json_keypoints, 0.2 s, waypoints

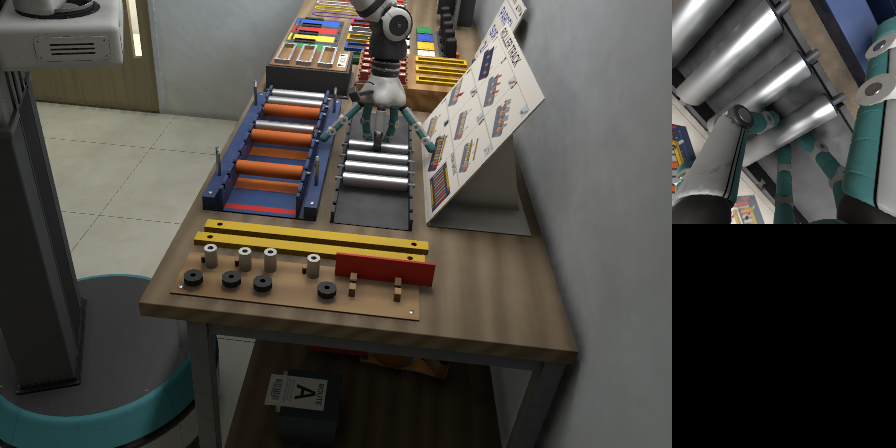R 666 -137 828, -8 -19 -98, 36 91 -21, 30, tips 0 -23 147, 113 -36 130, 14 19 146, -13 19 147, -113 -36 129. Base. Camera 221 -1242 1425, 26 78 -56, 96 -27 6
{"arm": {"points": [675.3, -114.0, 945.8, 656.5, -160.0, 833.6, 674.7, -114.2, 823.1], "thumb": [0.0, -22.8, 147.0], "index": [112.5, -36.3, 129.5], "middle": [13.5, 19.3, 146.4], "ring": [-13.4, 19.0, 147.0], "little": [-112.6, -36.3, 129.3]}, "base": [0.0, 0.0, 0.000]}

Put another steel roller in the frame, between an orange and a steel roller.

{"arm": {"points": [675.2, -114.1, 945.8, 657.0, -158.4, 833.3, 674.0, -115.7, 823.5], "thumb": [0.0, -21.8, 146.0], "index": [112.7, -36.2, 129.8], "middle": [11.9, 16.1, 146.3], "ring": [-12.3, 17.4, 146.5], "little": [-112.9, -36.3, 129.0]}, "base": [0.1, 0.2, 0.000]}
